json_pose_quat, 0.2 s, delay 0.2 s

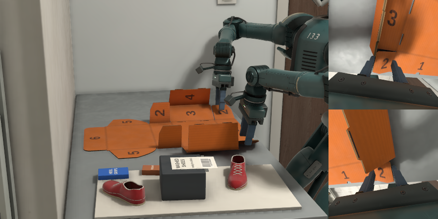R 366 -172 42, 8 17 -98, -2 -99 -17, 47. L 371 170 42, 10 -17 -98, -1 -99 17, 46. Base. Camera 846 1620 600, -14 -94 -30, -99 15 -1
{"right": {"position": [0.366, -0.172, 0.042], "rotation": [0.084, -0.996, 0.012, -0.040], "gripper": 0.047}, "left": {"position": [0.371, 0.170, 0.042], "rotation": [0.083, 0.995, -0.002, 0.050], "gripper": 0.046}, "base": [0.000, 0.000, 0.000]}

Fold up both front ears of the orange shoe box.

{"right": {"position": [0.364, -0.125, 0.075], "rotation": [0.089, -0.995, 0.010, -0.039], "gripper": 0.045}, "left": {"position": [0.370, 0.123, 0.074], "rotation": [0.089, 0.995, -0.004, 0.049], "gripper": 0.045}}
